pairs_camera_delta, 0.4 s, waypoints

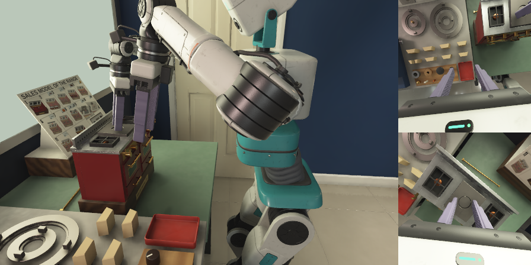R -281 -28 897, -15 94 32, -40 -35 85, 45. L -128 -6 614, -19 90 40, 11 -38 92, 63. Base. Camera 592, -1 -92 -38

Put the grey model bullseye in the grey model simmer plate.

R: position x=+7 y=-39 z=-14 rotation rx=-0.2 ry=+0.0 rz=-0.1 | L: position x=+0 y=+0 z=+0 | base forward=+0 left=+0 turn_left=+0.0
